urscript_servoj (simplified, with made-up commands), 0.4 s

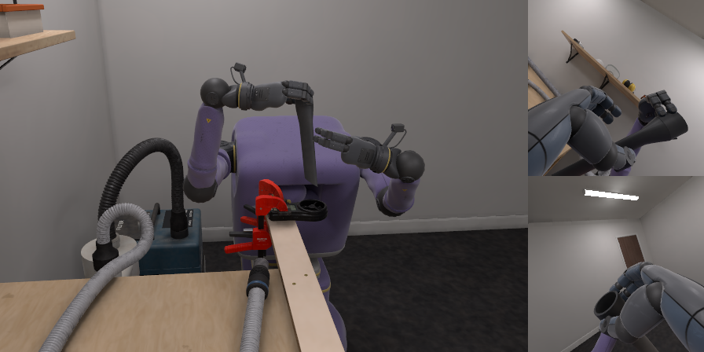R joints 107 12 -14 81 91 -80 50, 546 -64 1274, -34 87 -35, 81 46 36, 35, tips 16 16 106, 26 66 106, 7 66 106. L joints 95 -1 -16 60 112 -70 36, 610 -13 1199, -68 -72 12, -72 64 -26, 49, tips 16 -8 105, 26 -73 106, 7 -73 106. Torso joints 143. Camera 1590 -270 1491, -93 11 -36, 11 99 1
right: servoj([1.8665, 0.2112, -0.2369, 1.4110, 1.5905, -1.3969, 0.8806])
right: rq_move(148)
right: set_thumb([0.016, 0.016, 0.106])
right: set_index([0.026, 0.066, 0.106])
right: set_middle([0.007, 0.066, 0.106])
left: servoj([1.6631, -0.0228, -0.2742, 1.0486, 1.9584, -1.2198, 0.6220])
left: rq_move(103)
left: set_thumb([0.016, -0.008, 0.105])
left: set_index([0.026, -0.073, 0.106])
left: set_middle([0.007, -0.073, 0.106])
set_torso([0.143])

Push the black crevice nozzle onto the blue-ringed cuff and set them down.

right: rq_move(194)
right: set_thumb([0.020, 0.058, 0.087])
right: set_index([0.026, 0.034, 0.092])
right: set_middle([0.007, 0.047, 0.100])
left: servoj([1.6362, -0.0267, -0.3025, 1.1582, 1.9188, -1.1671, 0.6890])
left: rq_move(180)
left: set_thumb([0.018, -0.022, 0.104])
left: set_index([0.026, -0.064, 0.105])
left: set_middle([0.007, -0.068, 0.106])
